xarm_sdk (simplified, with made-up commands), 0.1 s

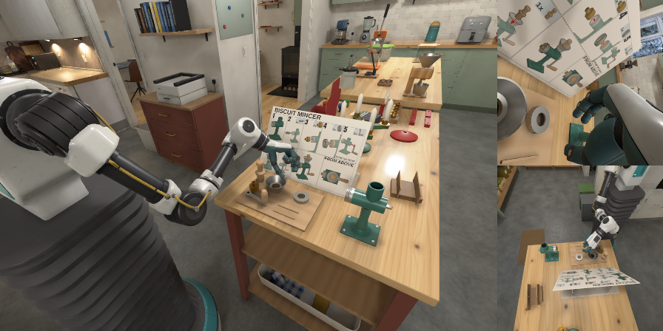R 464 -490 1004, -23 -48 -85, 83 -55 8, 38, tips 15 20 125, 24 73 126, 6 73 126, -10 40 66, -22 40 59. Base. Camera -173 -700 1492, 71 42 -56, 46 -89 -8
arm.set_servo_cartesian([463.9, -490.3, 1003.8, 174.4, 31.7, 53.4])
arm.set_gripper_position(333)
arm.move_thumb(14.8, 20.2, 124.7)
arm.move_index(23.9, 73.0, 125.9)
arm.move_middle(5.9, 72.6, 125.7)
arm.move_ring(-9.9, 40.3, 65.7)
arm.move_little(-21.6, 39.6, 59.2)
base.move(0.0, 0.0, 0.0)

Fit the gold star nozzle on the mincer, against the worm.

arm.set_servo_cartesian([460.6, -451.0, 1003.4, 175.3, 23.1, 50.6])
arm.set_gripper_position(330)
arm.move_thumb(15.0, 20.1, 124.8)
arm.move_index(23.8, 72.9, 125.9)
arm.move_middle(5.8, 72.8, 125.8)
arm.move_ring(-10.0, 40.5, 65.7)
arm.move_little(-21.4, 39.6, 59.3)
